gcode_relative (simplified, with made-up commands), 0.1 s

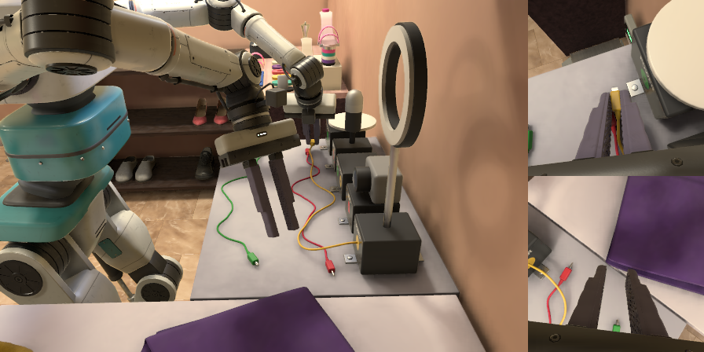R 505 -277 122, 26 -42 -87, -85 -52 0, 26. L 579 267 39, 8 50 -87, 99 -15 0, 12. Base. Camera 527 -859 529, -7 88 -47, 100 5 -5

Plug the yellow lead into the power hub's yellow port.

T2 G91 G1 X-1.4 Y-21.3 Z7.1 A0.0 B-0.2 C-5.6 S0.0
